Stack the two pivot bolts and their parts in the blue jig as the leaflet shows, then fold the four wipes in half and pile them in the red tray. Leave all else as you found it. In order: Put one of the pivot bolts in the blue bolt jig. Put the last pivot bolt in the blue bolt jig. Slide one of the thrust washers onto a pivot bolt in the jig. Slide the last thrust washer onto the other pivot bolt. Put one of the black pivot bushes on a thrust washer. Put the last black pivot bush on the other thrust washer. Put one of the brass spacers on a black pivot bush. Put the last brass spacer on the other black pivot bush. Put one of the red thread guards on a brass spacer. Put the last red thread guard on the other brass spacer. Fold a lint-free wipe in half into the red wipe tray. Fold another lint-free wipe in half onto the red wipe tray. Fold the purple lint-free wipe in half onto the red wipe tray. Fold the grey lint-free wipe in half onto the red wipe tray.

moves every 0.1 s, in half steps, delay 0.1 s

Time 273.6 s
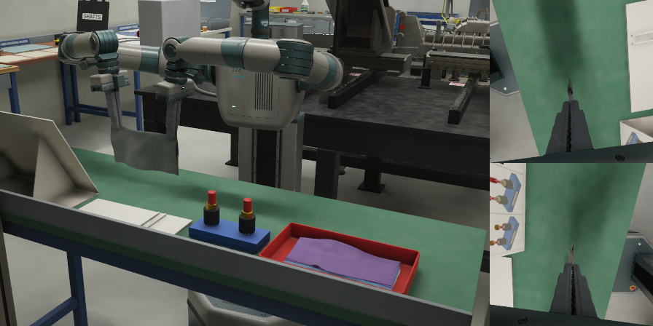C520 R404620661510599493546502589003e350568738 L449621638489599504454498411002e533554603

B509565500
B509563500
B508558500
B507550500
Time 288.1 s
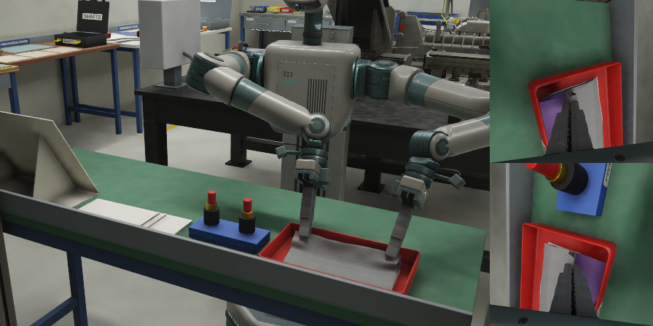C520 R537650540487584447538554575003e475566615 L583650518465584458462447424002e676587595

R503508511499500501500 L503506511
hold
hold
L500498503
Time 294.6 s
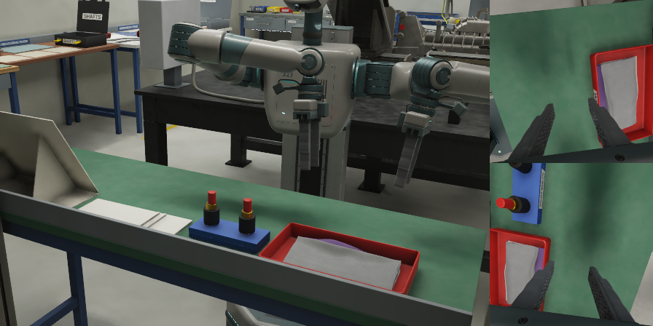C520 R543620581503598480544517588060e462547623 L596620555482598490456483412060e682570601

R500488528504500499500 L506488525
R500490523 L506490520503500497500
R500492517503500500500 L504492516
R500494514 L501492513
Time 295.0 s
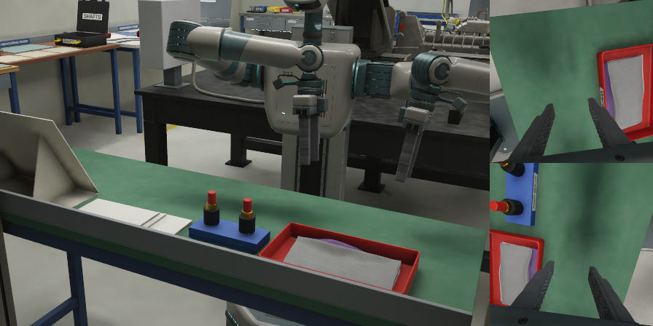C520 R544619586503598482544515588060e461546624 L597619559484598491455485412060e683569601

hold
L500496506
hold
hold
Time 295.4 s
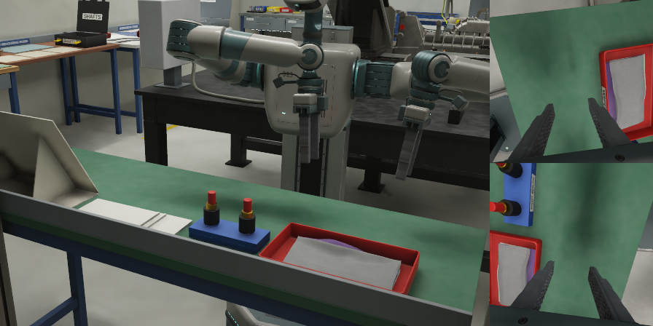C520 R544618587503598483544514589060e461545624 L598618560484598492455486412060e683569602

hold
hold
hold
hold
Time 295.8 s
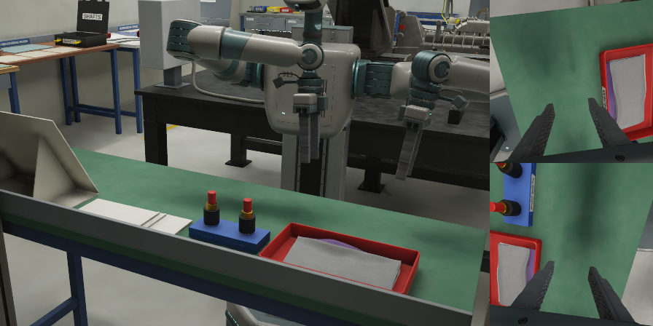C520 R544618587503598483544514589060e461545624 L598618560484598492455486412060e683569602

hold
hold
hold
hold
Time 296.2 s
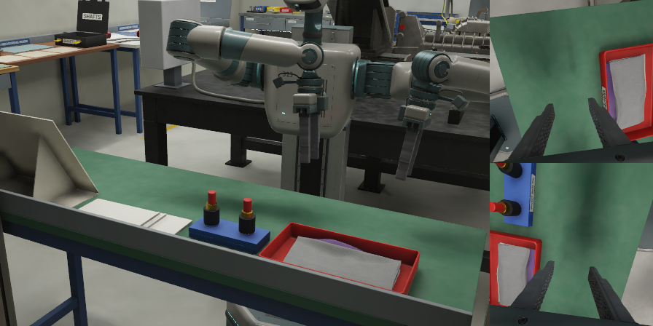C520 R544618587503598483544514589060e461545624 L598618560484598492455486412060e683569602

done
